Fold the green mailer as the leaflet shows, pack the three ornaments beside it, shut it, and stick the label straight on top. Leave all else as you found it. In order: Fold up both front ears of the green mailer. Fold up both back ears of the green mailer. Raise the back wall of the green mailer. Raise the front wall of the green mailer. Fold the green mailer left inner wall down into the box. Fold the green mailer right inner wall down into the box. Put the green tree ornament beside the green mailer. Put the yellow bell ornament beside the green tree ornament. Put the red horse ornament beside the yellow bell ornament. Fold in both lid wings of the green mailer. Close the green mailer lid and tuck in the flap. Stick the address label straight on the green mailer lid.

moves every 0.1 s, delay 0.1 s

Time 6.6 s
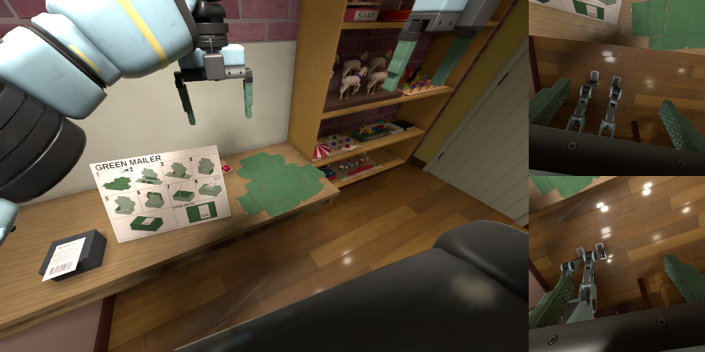C542 R569522343500600501596500530110e606486277 L474540346500600500595500530110e436517286

B507467511
B508466512
B508465513
B509464513
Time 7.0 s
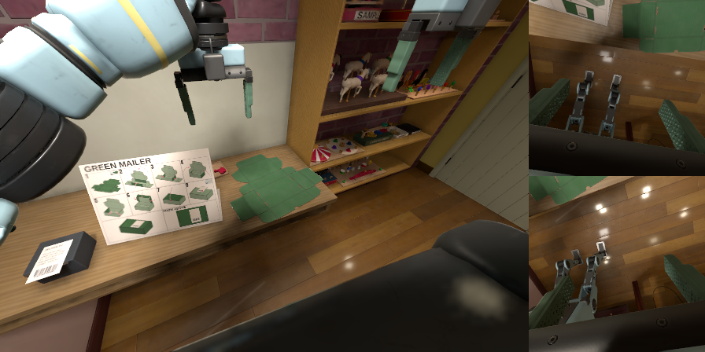C542 R569522343500600501596500530110e606486277 L474539346500600500595500530110e436517286

B509462513
B509461513
B509461514
B509461514
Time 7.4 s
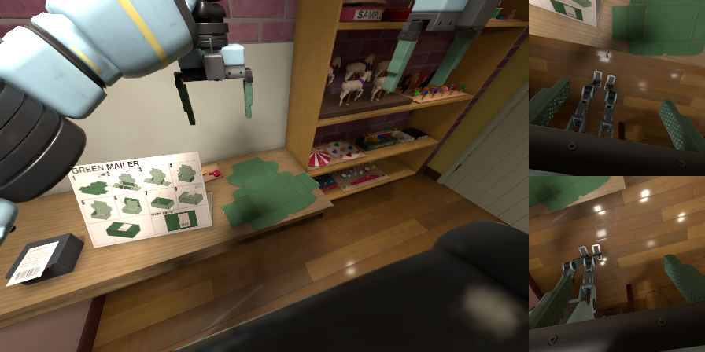C542 R569522343500600500596500530110e606486277 L474540346500600500595500530110e436517286

B509460514
B509460514
B510460514
B510461514
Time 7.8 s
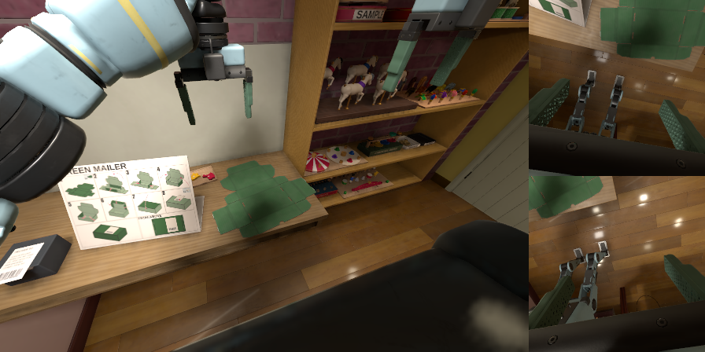C542 R569522343500600500596500530110e606486277 L474540346500600500595500530110e436517286

B509461514
B509461514
B509461513
B509462513
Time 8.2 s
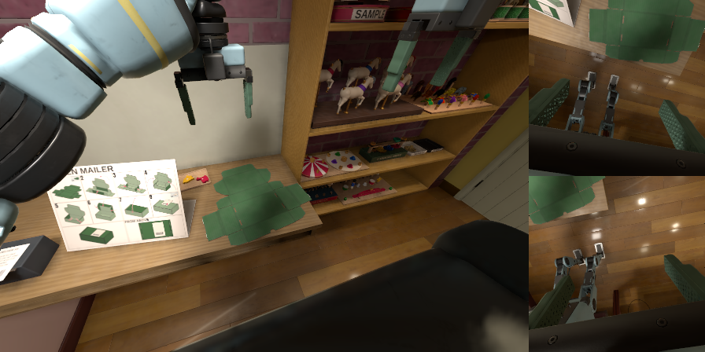C542 R569522343500600501596500530110e606486277 L474539346500600500595500530110e436517286

B508463513
B508465513
B508466512
B508467511
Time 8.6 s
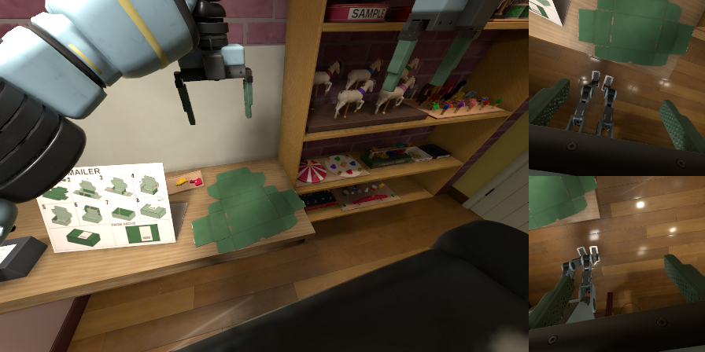C542 R569522343500600500595500530110e606486277 L474539346500600500595500530110e436517286

B507468511
B507470511
B506472510
B506474509
